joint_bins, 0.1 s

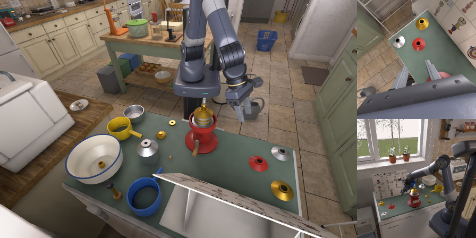R joints -21 29 94 22 38 131, 503 230 211, 25 35 -90, 82 -57 0, 47. Torso joints 580. Base. Camera 991 58 645, -71 -12 -69, -12 99 -5

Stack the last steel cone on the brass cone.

121 137 123 126 122 136 110 128 128 128 128
